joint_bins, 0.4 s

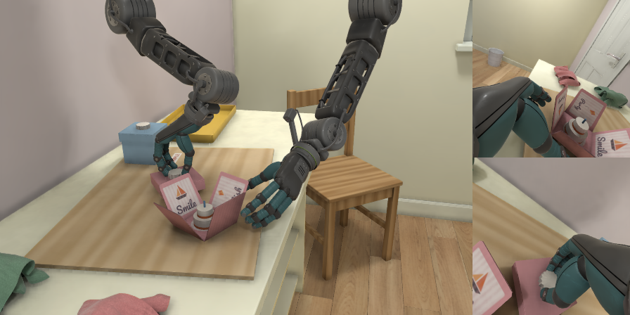R joints -5 12 -48 84 -14 -104 150, 247 -159 62, 0 0 -100, -20 -98 0, 28, tips 15 26 124, 21 69 125, 4 69 125, -12 63 122. L joints -7 12 -35 62 -21 17 93, 370 13 56, 12 -84 -53, -99 -14 0, 96, tips 15 8 124, 21 -103 125, 4 -102 126, -12 -103 121. Torso joints 723. Base. Camera 1108 81 448, -92 -11 -38, -10 99 -4

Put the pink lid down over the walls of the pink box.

116 147 155 191 159 116 121 36 128 128 128 128 128 128 128 128 128 128 128 128 128 128 128 127 128 128 128 255 128 128 128 128 128 128 128 128 128 128 128 128 128 128 128 128
